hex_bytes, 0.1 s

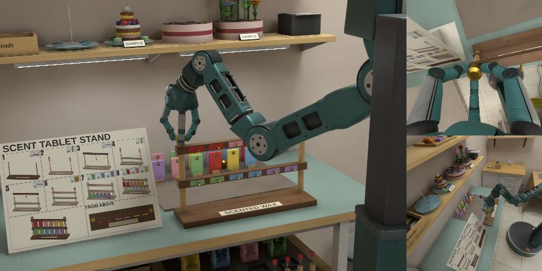R -77 411 1397, -8 99 12, 90 12 -42, 27, tips 0 -22 152, 20 11 153, -18 10 152. Base. Camera 667, -1 28 96, 100 3 0

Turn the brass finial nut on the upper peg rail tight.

7FB80D8088207AF5FDCDD8007EC8028088128047ED811803800800800
